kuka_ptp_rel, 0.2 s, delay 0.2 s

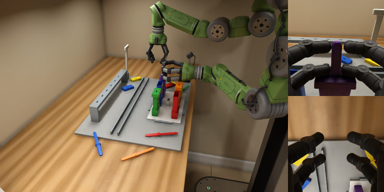R joints 14 -10 73 44 129 137 -65, 508 -304 108, 0 0 -100, -100 0 0, 32, tips 18 -24 147, 18 24 146, -18 24 147, -18 -24 147. L joints -67 -19 24 84 68 78 -20, 451 -80 148, 100 -1 -1, -1 -100 1, 15, tips 19 17 128, 18 -14 129, -18 -15 130, -18 16 129. Torso joints 788. Base. Camera 297 865 549, 21 -85 -49, -97 -24 0

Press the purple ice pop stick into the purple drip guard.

R: GRIP(32.6)
L: PTP_REL {A1 -0.28, A2 -1.24, A3 0.71, A4 1.25, A5 1.00, A6 0.33, A7 -1.45}
L: GRIP(24.2)
